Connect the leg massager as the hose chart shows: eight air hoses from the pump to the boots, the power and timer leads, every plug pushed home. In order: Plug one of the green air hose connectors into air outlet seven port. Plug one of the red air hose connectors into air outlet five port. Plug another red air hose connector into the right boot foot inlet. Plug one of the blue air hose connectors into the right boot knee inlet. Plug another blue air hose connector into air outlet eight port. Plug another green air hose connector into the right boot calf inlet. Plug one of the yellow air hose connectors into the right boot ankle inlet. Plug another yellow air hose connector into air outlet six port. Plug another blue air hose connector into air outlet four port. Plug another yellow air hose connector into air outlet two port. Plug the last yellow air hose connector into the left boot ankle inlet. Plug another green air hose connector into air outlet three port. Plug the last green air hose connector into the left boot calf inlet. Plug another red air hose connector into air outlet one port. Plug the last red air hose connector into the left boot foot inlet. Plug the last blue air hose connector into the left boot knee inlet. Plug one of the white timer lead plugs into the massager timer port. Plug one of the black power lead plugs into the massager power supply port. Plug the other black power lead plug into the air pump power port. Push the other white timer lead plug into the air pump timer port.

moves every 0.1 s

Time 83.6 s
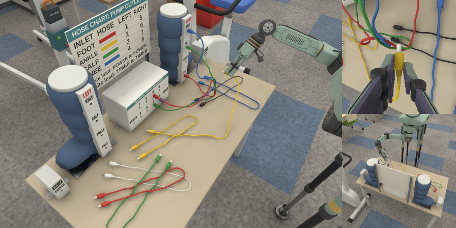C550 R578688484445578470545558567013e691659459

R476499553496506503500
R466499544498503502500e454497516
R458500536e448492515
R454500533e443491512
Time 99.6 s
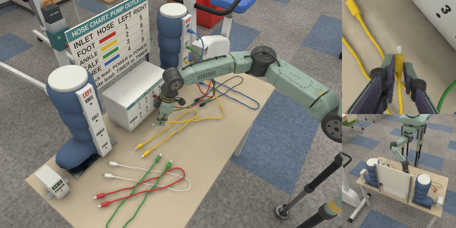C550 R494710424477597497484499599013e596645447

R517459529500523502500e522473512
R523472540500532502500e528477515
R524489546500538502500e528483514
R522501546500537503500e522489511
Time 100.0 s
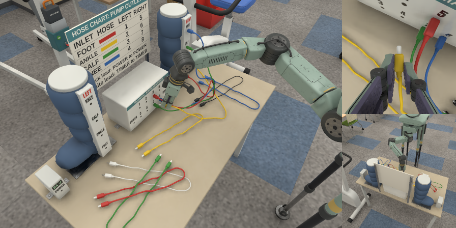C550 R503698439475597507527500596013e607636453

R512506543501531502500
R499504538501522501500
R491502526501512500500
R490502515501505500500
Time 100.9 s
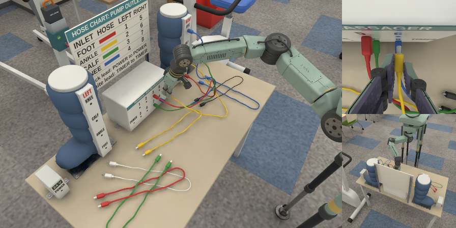C550 R503700456477596517558499581013e607636453

R498498500
R497497501499501501500
R495497502
R494498504
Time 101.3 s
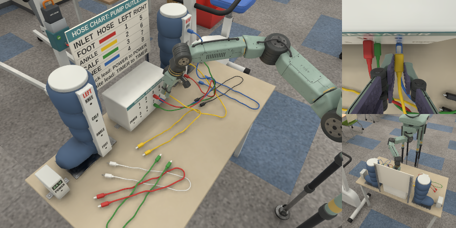C550 R501699456477596516559501581013e606637453

R493499504
R494500504
R495500503
R497500502
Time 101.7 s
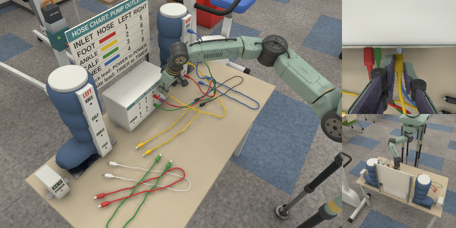C550 R499699458477596516559500581013e604638451

hold
hold
R497500501
R496499502
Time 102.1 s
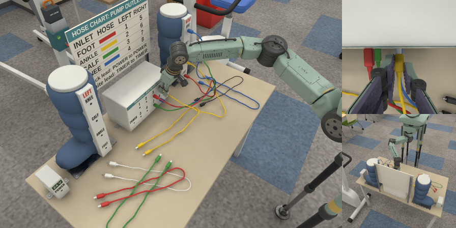C550 R499699458477596516559500581013e603638451

R494499504
R492500506e494498496
R492500505
R492500505
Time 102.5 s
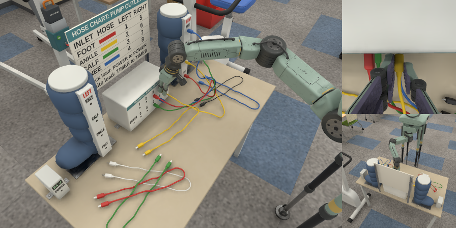C550 R498698459478596516559500581013e601637450

hold
hold
R497500502
R498500501
R500500500
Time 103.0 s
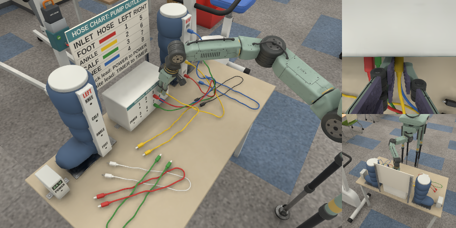C550 R498698459478596516559500581013e602637450

R501500499
hold
hold
R500499499500500500514
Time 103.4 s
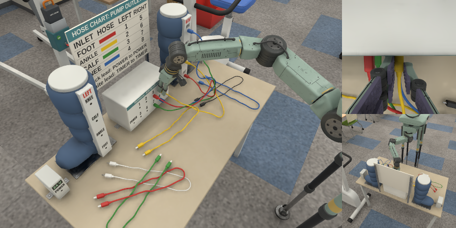C550 R498699459476596517559500581013e602637450

hold
hold
hold
hold
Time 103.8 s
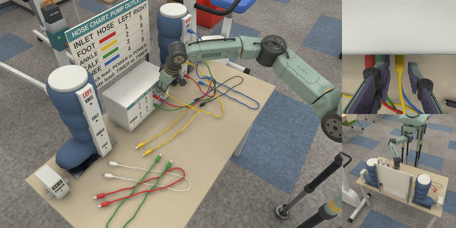C550 R498698459476596517559500581027e602637450

R501497500
R502492499
R504478497
R506464496
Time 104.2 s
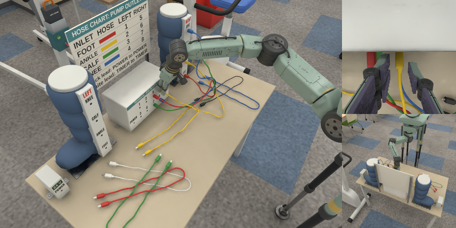C550 R498694458476596517559500581027e603635450

R509450494e508474497
R513443492e508468495
R519448486e514477500
R528458482e519493509
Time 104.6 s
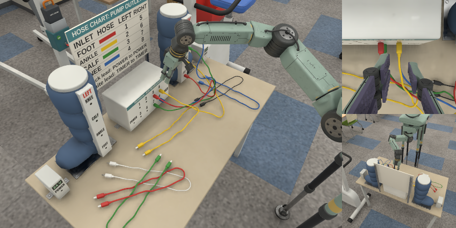C550 R504672454476596517559501581027e608624450

R543475482499500499500e532502518
R556490485
R567503494
R570509507499500498500
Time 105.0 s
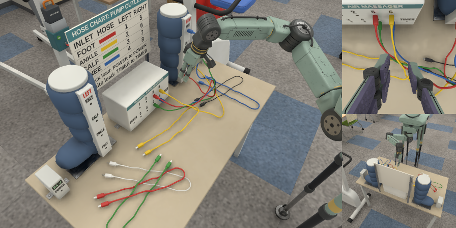C550 R526666448476596517559501581027e627625458

R566513524e564508517
R555514536498500498500e556510511
R547515544498500498500e549514508
R542515548498500498500e542516505
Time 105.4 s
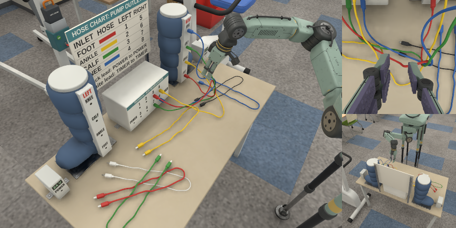C550 R550671461477596516559501581027e652629464

R539516550499500498500e537516503
R536517550499500498500e530517502
R526523547e521518502
R516530544500500499500e511517502
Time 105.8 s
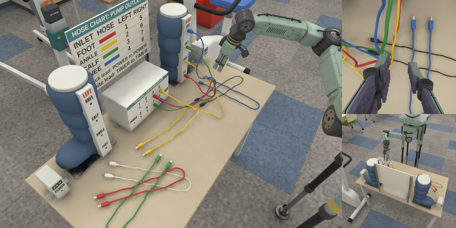C550 R565679482479597514559501581027e666637465

R500537537500500499500
R488541531
R478542523
R475541519e475518504
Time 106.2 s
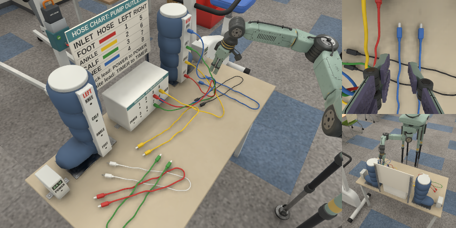C550 R562695496480597513559501581027e661646467

R477535515501500500500
R482528512
R489517507
R494508503
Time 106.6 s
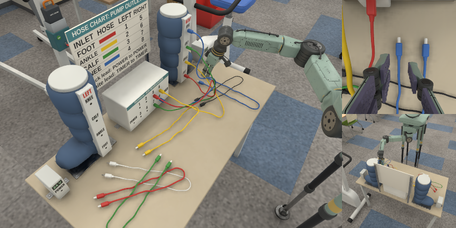C550 R554707501481597513558501581027e653652467

R497502501
hold
hold
hold
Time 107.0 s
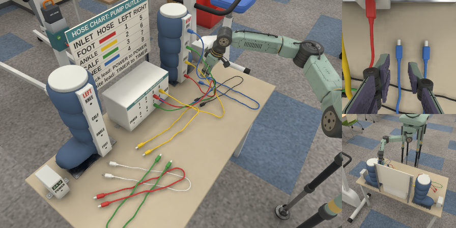C550 R554708502480597514559500581027e652652467

R497501502
R494504504500500499500
R494510504
R497516502
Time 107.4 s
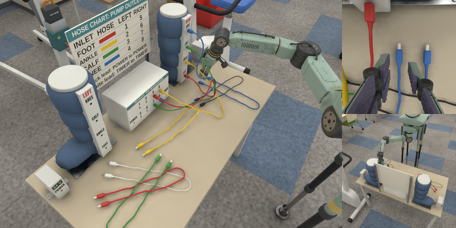C550 R552711503481597513559500581027e649653467

R499523501
R499526500e499512500
R500525500e500508500
R500519500e499508500
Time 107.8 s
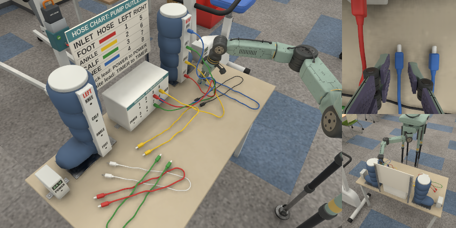C550 R552721503482597514559500581027e649658467

R501513500e500507500
R500506500
hold
hold
hold
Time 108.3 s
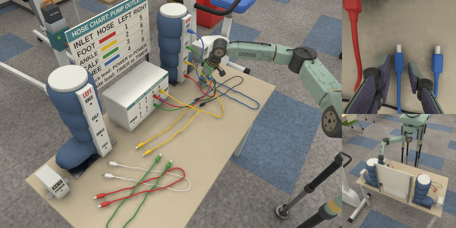C550 R552724503481597514559500581027e649660467

R500500500500500500479
hold
hold
hold
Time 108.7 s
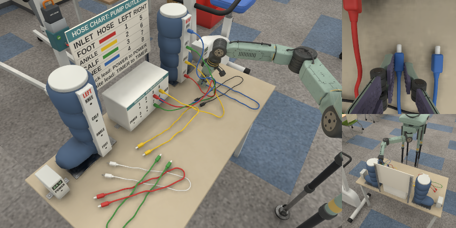C550 R552724503481597514559500581014e649660467

hold
hold
hold
hold
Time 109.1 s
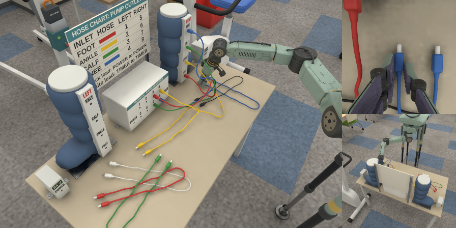C550 R552724503481597514559500581013e649660467

R501499499
R503497498
R508491494
R516484488
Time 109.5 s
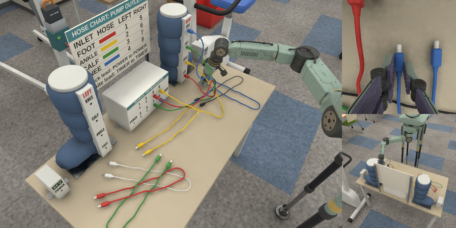C550 R554721501481597514559500581013e651659467

R526474482
R535466476e539480498
R540461472e543476495
R542459469e544477492
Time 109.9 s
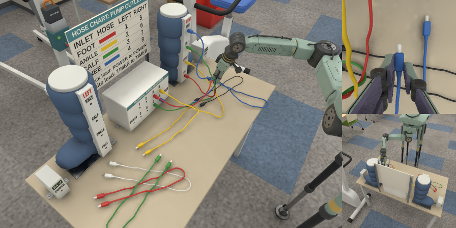C550 R569707491481597515559499581013e667651466

R537462469e538479490
R529466469
R513472465
R496478459
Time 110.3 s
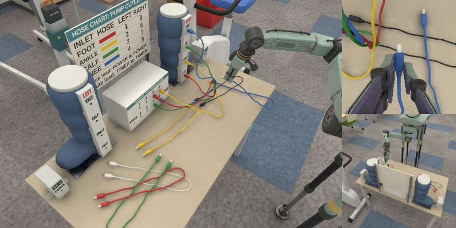C550 R578693476481597514559500581013e680644463

R481483454500500500500e482485503
R472486449500500501500e472485505
R468486446e464484505
R467486445500500501500e459483504
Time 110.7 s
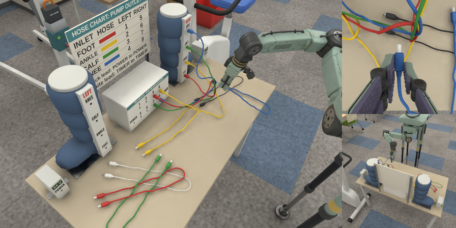C550 R566687455480597515559500581013e669638464

R467486445e454481501
R468486445500499501500e454483499
R467488446500499502500e451485496
R465489447500500502500e447485492
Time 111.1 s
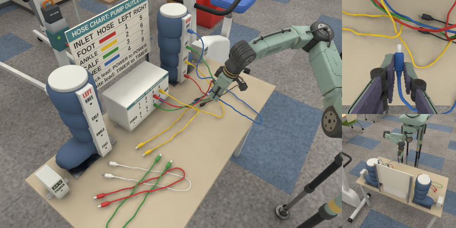C550 R552682432479596516558500581013e649630464

R460493451e443487488
R453499456500500501500e439492484
R448507466501500502500e440499482
R446515478e447505482
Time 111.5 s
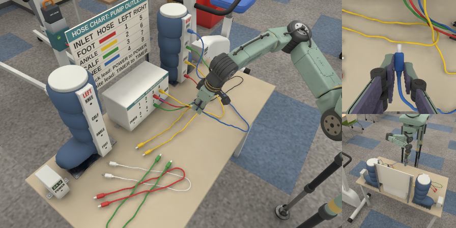C550 R532682415478596517559499581013e623626457

R449521492
R453526505
R460529516
R463530522e482520495
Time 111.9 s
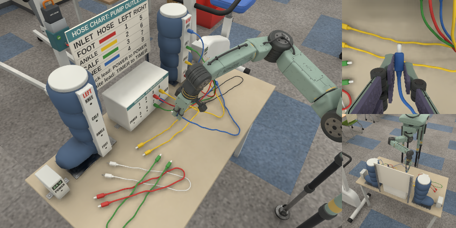C550 R513693417478596516559500581013e607633452

R465531526e484520495
R466531527e484521494
R467531527e482522492
R467531526e482521490
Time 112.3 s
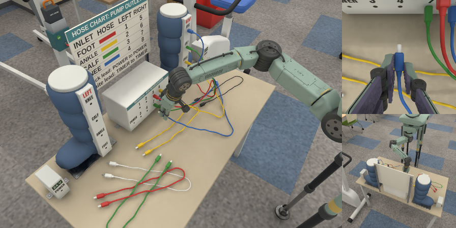C550 R498706428478596516559500581013e598641448

R470528524
R476523520
R484516515
R491509510
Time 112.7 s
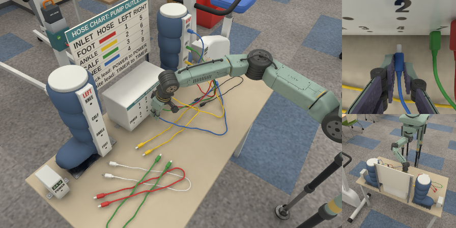C550 R489715435477596516559500581013e592649444

R496504505
R499501503
hold
hold
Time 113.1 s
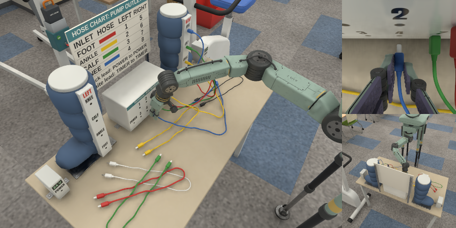C550 R489715435477596517559500581013e591650443

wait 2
R499500501501499501500
R496500503
R494500506
R491500507
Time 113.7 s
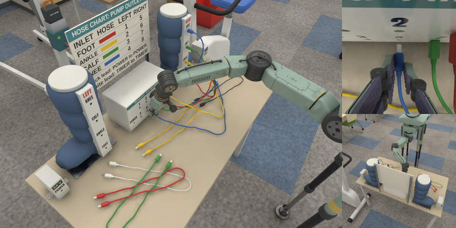C550 R487715437476595517558500581013e591650443

R490500507
R490500506
R491500507
R493500506
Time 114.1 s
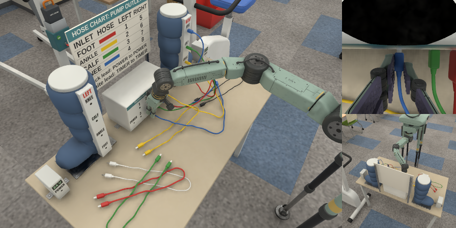C550 R484715438477596516558500581013e588651440

R493500506
hold
R497500503
R498500502
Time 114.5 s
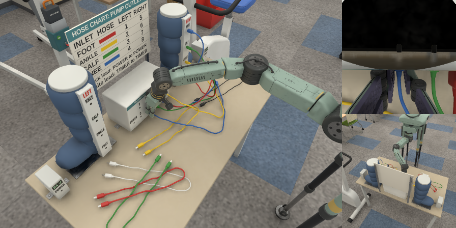C550 R484715439477596517558500581013e587651440

R499500501
R501500500
R502500500e503495503
hold
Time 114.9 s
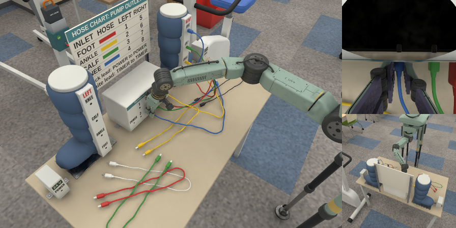C550 R484715439476595517558500582013e588651441

hold
R501500500500500500514
hold
hold
